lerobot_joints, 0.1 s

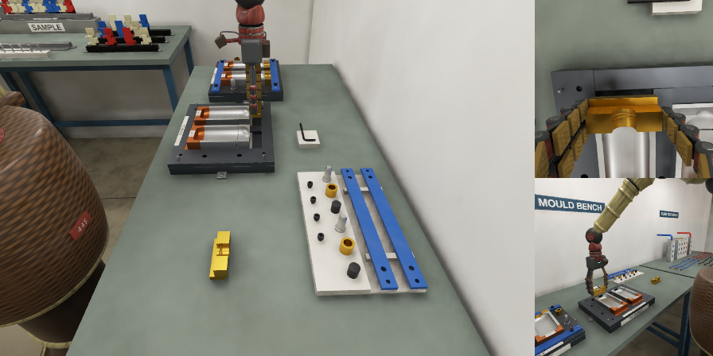R joints -42 32 30 76 0 43 35, 519 433 96, 0 0 -100, 12 -99 0, 83. Torso joints 319. Camera 629 -334 481, -7 74 -67, 100 9 -1
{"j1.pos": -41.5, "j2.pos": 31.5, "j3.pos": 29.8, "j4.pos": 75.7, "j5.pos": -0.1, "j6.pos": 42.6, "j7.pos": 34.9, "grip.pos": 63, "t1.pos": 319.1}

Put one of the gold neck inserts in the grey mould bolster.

{"j1.pos": -41.6, "j2.pos": 32.5, "j3.pos": 30.0, "j4.pos": 75.2, "j5.pos": -0.1, "j6.pos": 42.0, "j7.pos": 34.9, "grip.pos": 56, "t1.pos": 319.2}
